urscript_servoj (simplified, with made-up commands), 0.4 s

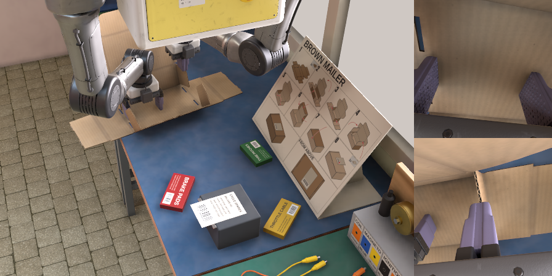R joints 10 0 -22 80 2 -84 12, 450 -99 952, 8 1 -100, 17 -99 0, 0. L joints 7 0 -34 71 4 -76 41, 372 56 875, 0 0 -100, 14 -99 0, 93. Torso joints 667. Base. Camera -941 333 1916, 71 -26 -66, -35 -94 0
right: servoj([0.1680, -0.0068, -0.3810, 1.3970, 0.0386, -1.4731, 0.2074])
right: rq_move(255)
left: servoj([0.1159, 0.0085, -0.5910, 1.2362, 0.0740, -1.3278, 0.7097])
left: rq_move(2)
set_torso([0.667])
set_base([0.000, 0.000, 0.0000])

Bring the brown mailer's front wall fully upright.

right: servoj([0.0993, 0.0105, -0.3873, 1.4459, 0.0320, -1.4707, 0.2141])
left: servoj([0.1165, 0.0066, -0.5937, 1.1997, 0.0740, -1.2936, 0.7044])
left: rq_move(1)
set_torso([0.666])
set_base([0.000, 0.000, 0.0001])
